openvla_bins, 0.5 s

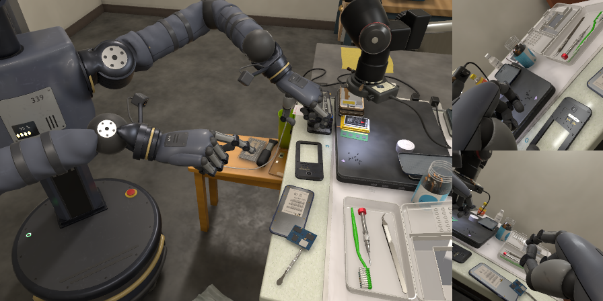R -4 30 698, 59 54 59, 80 -34 -49, 0, tips 33 78 94, 29 110 121, 5 40 64, -10 38 59, -22 37 54. L 189 -54 861, 19 78 60, -83 -20 53, 30, tips 16 -16 107, 16 -78 108, 7 -44 74, -10 -40 66, -22 -39 60. Camera 624, -2 -75 -66

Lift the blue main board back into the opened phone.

104 134 123 128 128 128 0 128 128 128 128 128 128 128 128 128 128 128 128 128 128 128 123 157 101 137 176 177 81 128 128 128 128 128 128 128 128 128 128 128 128 128 128 128
